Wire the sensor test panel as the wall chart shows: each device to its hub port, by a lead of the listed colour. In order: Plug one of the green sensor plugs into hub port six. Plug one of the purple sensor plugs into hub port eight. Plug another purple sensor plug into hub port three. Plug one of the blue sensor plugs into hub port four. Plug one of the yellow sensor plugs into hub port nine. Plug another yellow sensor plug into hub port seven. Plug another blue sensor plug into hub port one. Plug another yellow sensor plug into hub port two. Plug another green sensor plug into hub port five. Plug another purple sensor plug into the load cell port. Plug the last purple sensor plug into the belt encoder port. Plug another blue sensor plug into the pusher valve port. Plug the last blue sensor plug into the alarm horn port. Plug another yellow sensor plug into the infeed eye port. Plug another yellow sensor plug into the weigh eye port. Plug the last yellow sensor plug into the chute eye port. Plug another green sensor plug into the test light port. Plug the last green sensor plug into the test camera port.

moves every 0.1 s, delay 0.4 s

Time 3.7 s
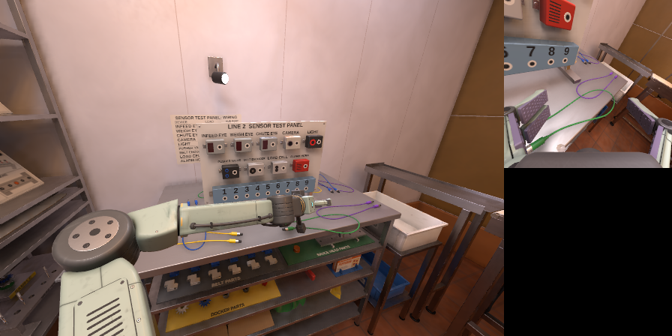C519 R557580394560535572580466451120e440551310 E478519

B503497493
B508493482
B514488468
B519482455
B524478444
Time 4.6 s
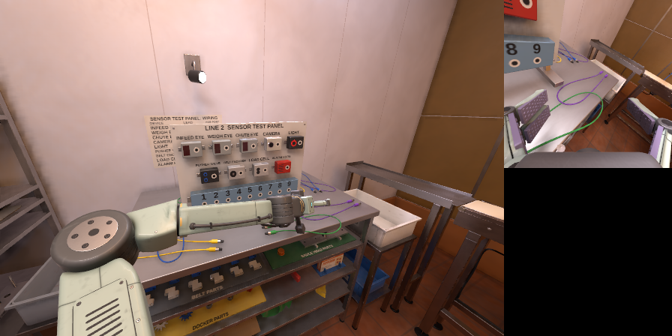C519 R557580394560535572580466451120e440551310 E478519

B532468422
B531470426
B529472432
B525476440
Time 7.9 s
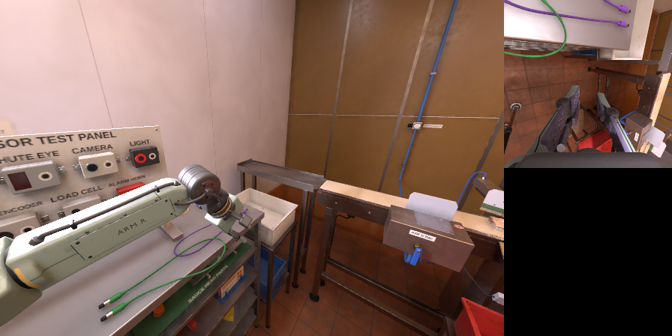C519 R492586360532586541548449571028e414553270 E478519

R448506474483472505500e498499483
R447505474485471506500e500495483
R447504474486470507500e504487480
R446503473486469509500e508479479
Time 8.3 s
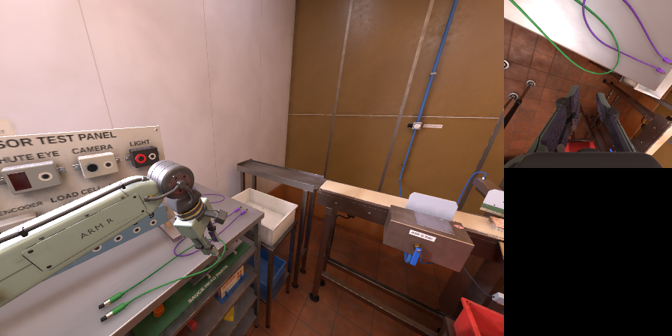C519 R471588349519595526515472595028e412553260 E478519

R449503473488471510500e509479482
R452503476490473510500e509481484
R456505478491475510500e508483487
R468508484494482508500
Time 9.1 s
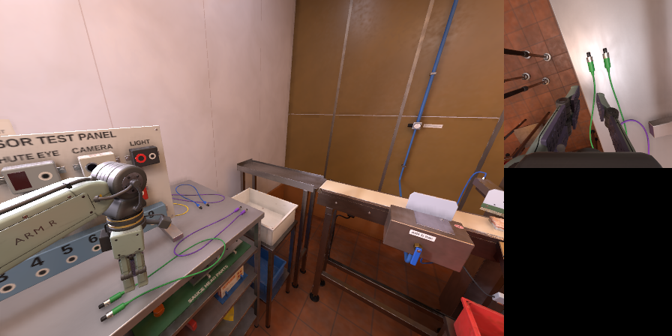C519 R428592327490599492439501579028e416543244 E478519

R499501500
hold
hold
R498506500500499500500
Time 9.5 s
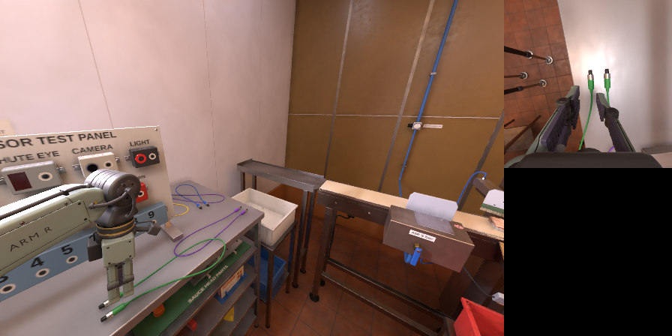C519 R424595325487599488433500574028e416543244 E478519

R496513500500497500500
R493522499500496500500
R492527499500496500500
R494527499500497500500
R497521499e497507499
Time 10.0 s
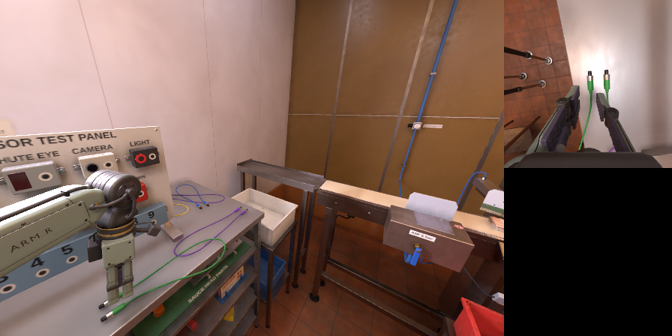C519 R424596325487598488432500574028e416543244 E478519

R500514500e499503499
R500509500
R500504500
hold
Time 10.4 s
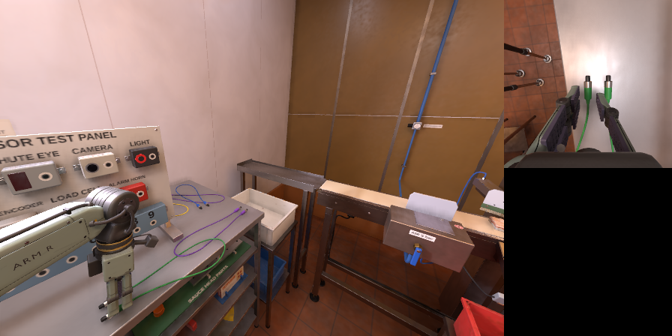C519 R421607325488598487428500570028e413549243 E478519

hold
R501502501
R502501501500500500472
hold
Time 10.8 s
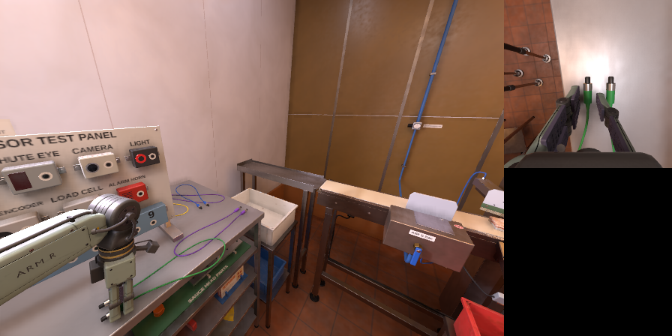C519 R421610325488598488428500570028e413549243 E478519

R502501501
hold
hold
hold
hold
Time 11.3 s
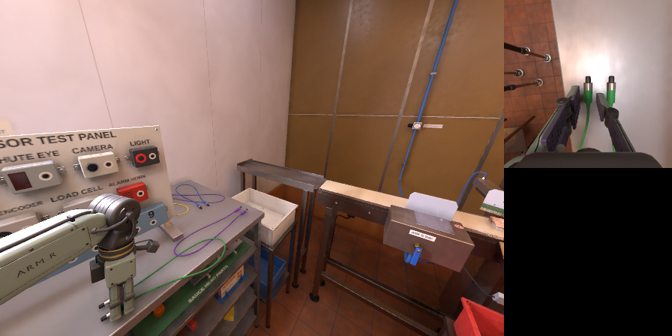C519 R421609325488598487428500570028e413549243 E478519

hold
hold
hold
hold
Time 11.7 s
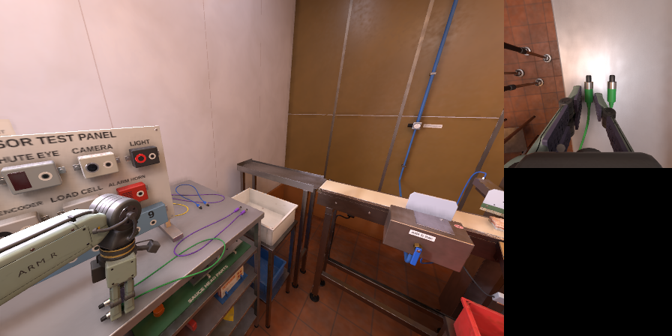C519 R421610325488599487428500570014e413549244 E478519

hold
R500498500
R500488500
R500476501
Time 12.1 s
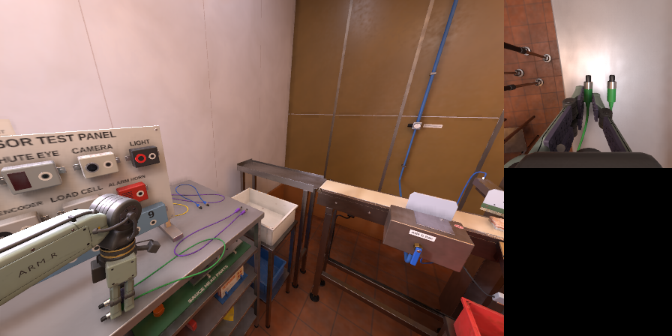C519 R422610325488599487428500570014e413549244 E478519

R501470501
R501472501
R500483500
R500494500
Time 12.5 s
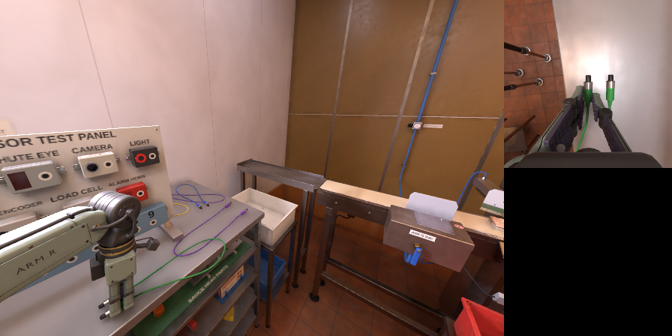C519 R422606325488599488428500570013e413548243 E478519

hold
hold
hold
hold
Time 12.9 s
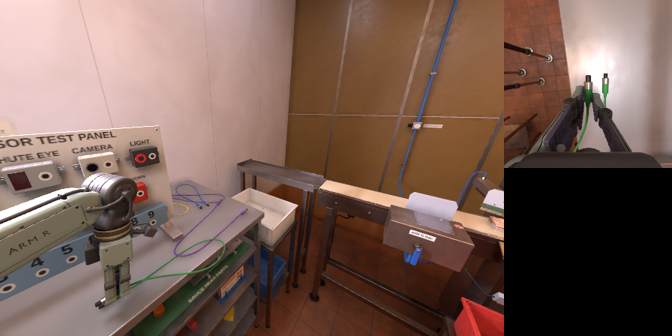C519 R422597325488599488428500570013e415544244 E478519

hold
hold
hold
hold
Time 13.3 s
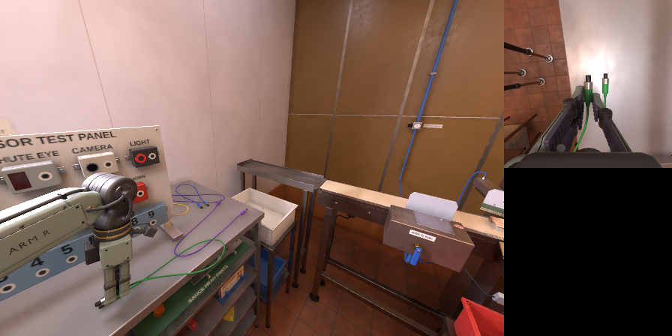C519 R422597325488599488428500570013e415544244 E478519

hold
hold
hold
hold
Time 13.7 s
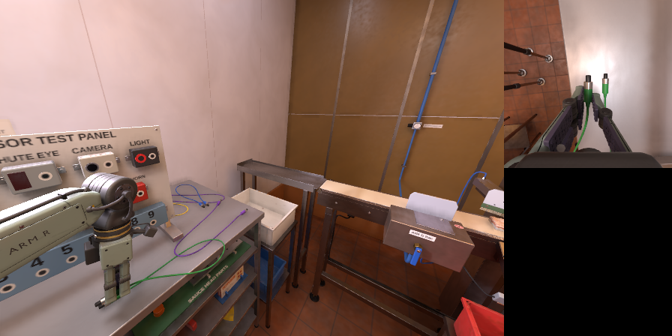C519 R422597325488599488428500570013e415544244 E478519

hold
hold
hold
hold
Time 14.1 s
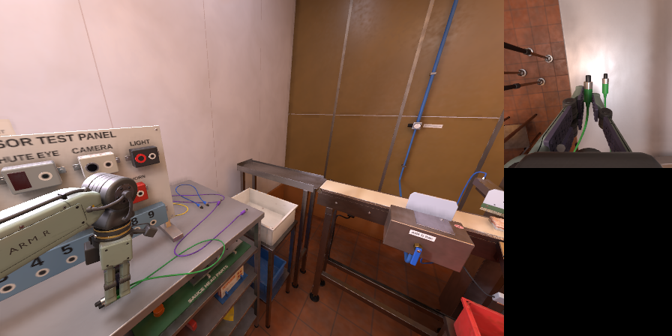C519 R422597325488599488428500570013e415544244 E478519

hold
hold
hold
hold
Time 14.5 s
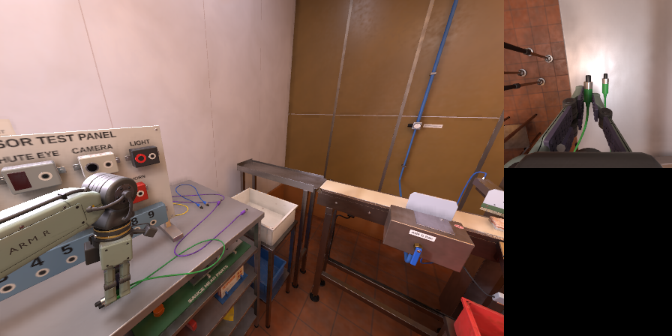C519 R422597325488599488428500570013e415544244 E478519

hold
hold
hold
hold
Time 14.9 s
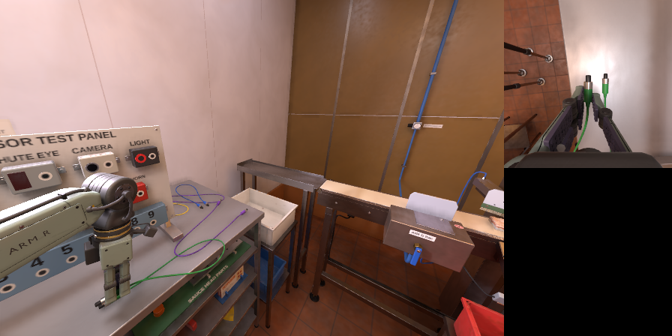C519 R422597325488599488428500570013e415544244 E478519

hold
hold
hold
hold
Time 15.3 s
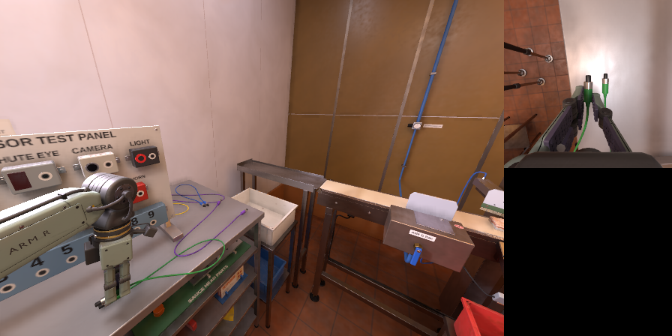C519 R422597325488599488428500570013e415544244 E478519

hold
hold
hold
hold
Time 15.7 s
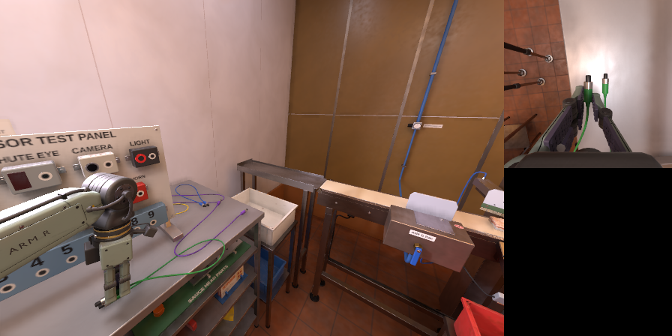C519 R422597325488599488428500570013e415544244 E478519

hold
hold
hold
hold
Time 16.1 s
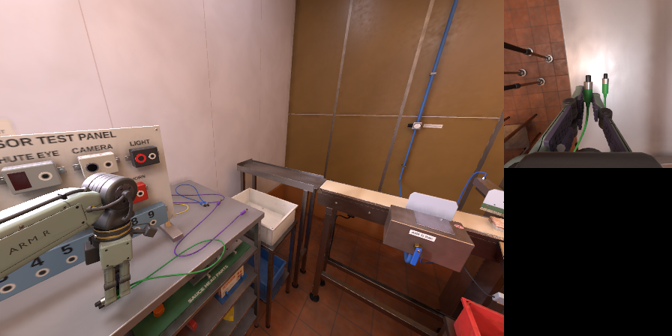C519 R422597325488599488428500570013e415544244 E478519

hold
R502488502502503500500e499502499
R504475505505506501500e497505499
R506457508508510501500e500500498
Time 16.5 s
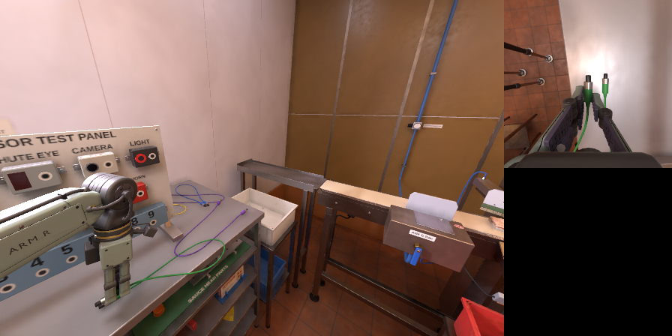C519 R422597325488599488428500570013e415544244 E478519

R508446511510513502500e504492498
R510439514512516503500
R510439517513516503500e503494505
R511439519514517504500
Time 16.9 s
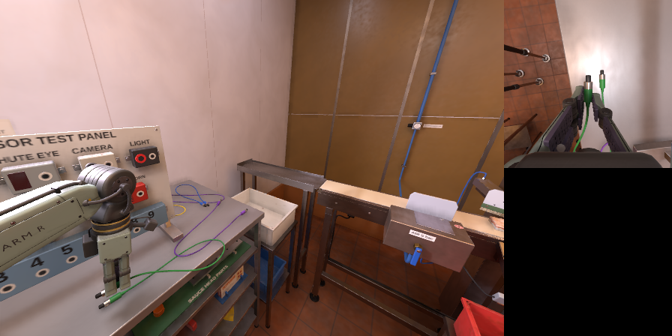C519 R423591327487599493433496574013e415545243 E478519

R513441521515517505500e502496512
R515440523516518507500e503494514
R515442525516518508500e505492514
R516443528517518509500e507489513
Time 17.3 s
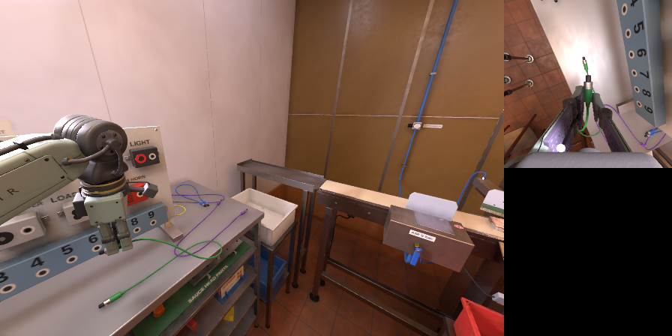C519 R427566333484598513450480585013e416542244 E478519

R517445529518518510500e507489513
R518444531518518512500e507489514
R519445533519517513500e507492518
R520447534519516514500e505499526
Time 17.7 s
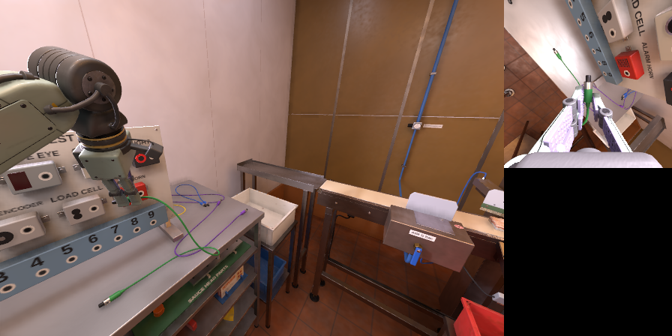C519 R433541342481590539476458587013e418539249 E478519

R521447535519516516500e504504534
R522446535520515518500e504506540
R522447535520513519500e506507541
R522447535521511520500e509510546
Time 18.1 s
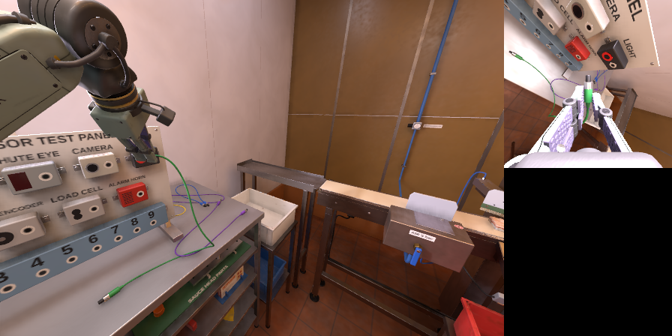C519 R440518355480574564505435576013e421535256 E478519

R521448535521510522500e512511546
R521447534521509523500e515510543
R521446532522507524500e517509541
R519451528520505522500e515507532
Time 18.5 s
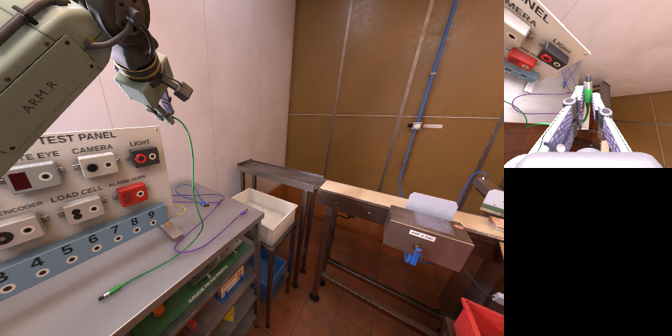C519 R449496369480549585537424553013e423536271 E478519

R515457523518503520500e513507527
R512465517516501517500e510505519
R510471514513500514500e507503511
R507478510510500511500e507504511
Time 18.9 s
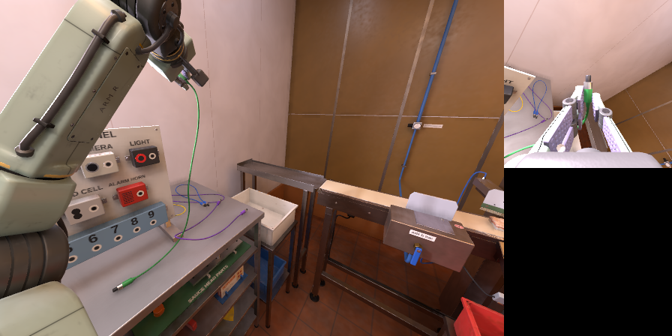C519 R457475382480517597566429526013e430539289 E478519

R505481508508500509500e508506514
R504485507507499507500e506506512
R504486506507499507500e504501506
R504487504506499507500
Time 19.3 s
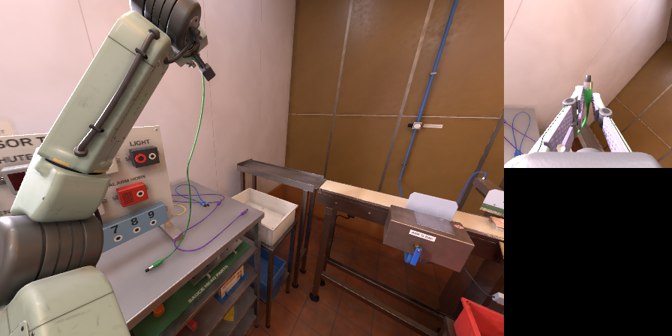C519 R461461389481494598580442512013e435540297 E478519

R503487504506499506500
R504487504506499506500
R504487504506499506500
R503487503505499506500
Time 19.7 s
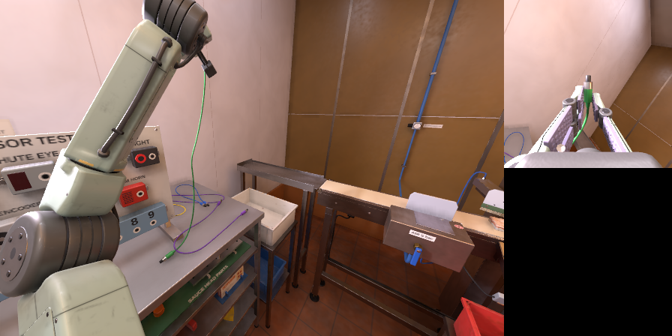C519 R463454392481481596587451507013e437541301 E478519

R502487504505499506500e505501507
R502487503506499506500e506504509
R502487504506498506500e506504509
R502487503506498506500e505502506
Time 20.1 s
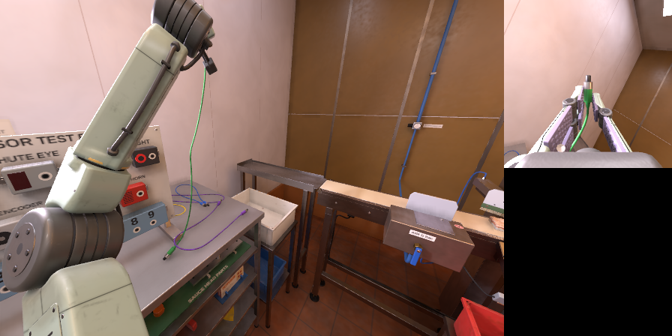C519 R464449393482473595590457506013e438541302 E478519

R503487502506498505500
R502488502506498505500
R502487502505498505500
R502487502505498506500
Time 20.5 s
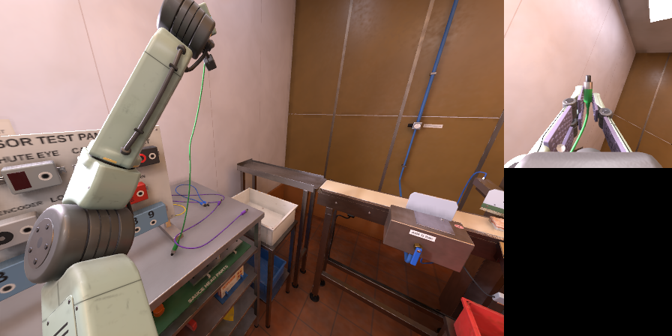C519 R465444395482465592593465504013e441542305 E478519

R502486501506498506500e506502507
R500485502507497506500e509505511
R501482502508497507500e509503509
R501476502511495509500e509498506
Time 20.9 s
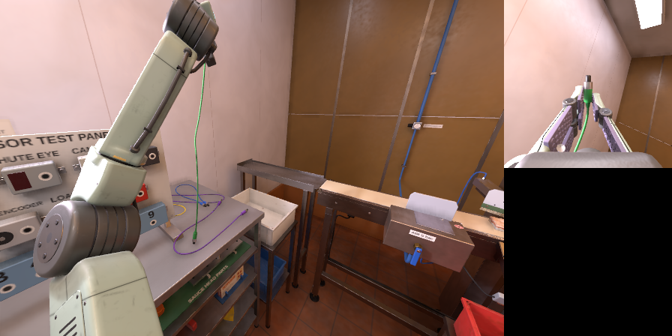C519 R466438396483456588596472505013e443541306 E478519

R501470500513494511500e511494504
R500467499514492512500e514492504
R499465498515492512500e517491506
R499466496514493510500e519490506
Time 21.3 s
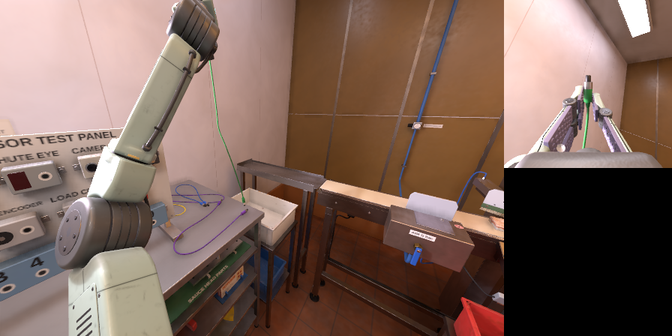C519 R467431396484446583598481506013e446542309 E478519

R498469496512494508500e521490506
R499478496508495505500e517491504
R499485498505497503500
R499491498
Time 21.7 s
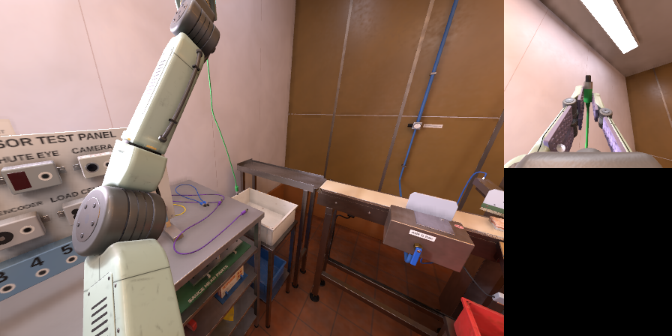C519 R466416396487427567599496515013e453537311 E478519

R499495499501500500500
hold
hold
hold
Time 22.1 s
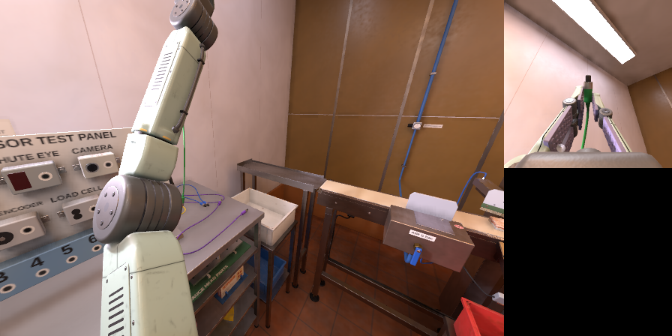C519 R466409395488422561598500520013e458534312 E478519

hold
hold
R499500500
hold
